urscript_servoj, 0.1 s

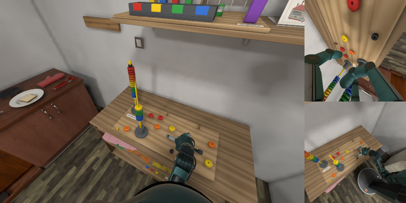R joints 6 -9 132 3 -60 -143, 465 25 170, 48 38 -79, -81 54 -24, 64, tips 0 -44 144, -19 -11 99, -49 28 153. Torso joints 713. Base. Head 23 45. Camera 105 32 831, 65 28 -70, 40 -92 0
servoj([0.1099, -0.1651, 2.3039, 0.0446, -1.0386, -2.4980])
rq_move(144)
set_thumb([0.000, -0.044, 0.144])
set_index([-0.019, -0.011, 0.099])
set_middle([-0.049, 0.028, 0.153])
set_torso([0.713])
set_base([0.000, 0.000, 0.0000])
set_head([0.4084, 0.7795])

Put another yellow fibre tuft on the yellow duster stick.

servoj([0.2559, -0.1993, 2.2357, 0.0839, -0.9385, -2.5399])
rq_move(143)
set_thumb([0.000, -0.044, 0.145])
set_index([-0.018, -0.011, 0.099])
set_middle([-0.049, 0.029, 0.153])
set_base([0.000, 0.000, 0.0004])
